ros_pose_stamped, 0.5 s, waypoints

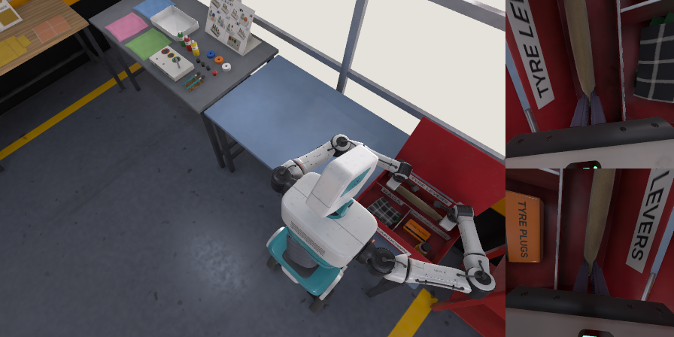R 539 -366 25, 27 -1 -96, 96 -3 27, 7. L 546 -93 24, 27 -1 -96, -96 2 -27, 6. Base. Camera -374 -150 1489, 29 40 -87, 71 -70 -8
right_pose: {position: {x: 0.5386, y: -0.3664, z: 0.0251}, orientation: {x: 0.710, y: 0.691, z: 0.096, w: 0.100}}
right_gripper: {position: 0.0072}
left_pose: {position: {x: 0.5457, y: -0.0926, z: 0.0243}, orientation: {x: -0.692, y: 0.709, z: -0.099, w: 0.095}}
left_gripper: {position: 0.0062}
base: {forward: 0.0000, left: 0.0000, turn_left: 0.000}

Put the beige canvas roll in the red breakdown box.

right_pose: {position: {x: 0.5386, y: -0.3661, z: 0.0251}, orientation: {x: 0.707, y: 0.694, z: 0.096, w: 0.099}}
right_gripper: {position: 0.0342}
left_pose: {position: {x: 0.5458, y: -0.0934, z: 0.0253}, orientation: {x: -0.692, y: 0.709, z: -0.100, w: 0.095}}
left_gripper: {position: 0.0342}
base: {forward: 0.0001, left: 0.0000, turn_left: 0.000}
